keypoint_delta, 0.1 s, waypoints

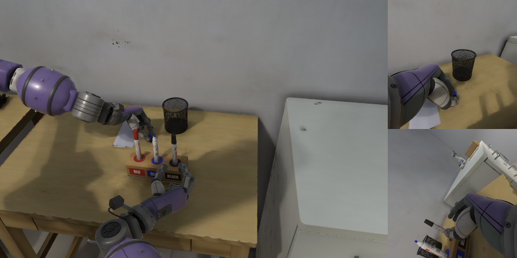R -54 589 563, 1 0 100, 100 5 -1, 25, tips 15 26 124, 23 66 125, 7 67 125, -10 40 66. L -143 653 770, 50 86 -12, -24 0 -97, 6, tips 15 -33 124, 15 -63 125, 6 -43 74, -10 -40 66. Base. Camera 1428, 0 63 77, 100 0 0

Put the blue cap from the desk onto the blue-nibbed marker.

R501501500494498499503500500t501499500i499500500m500500500r500500500 L501501500501501506498501495t499494500i500506500m500500500r500500500 B500499500
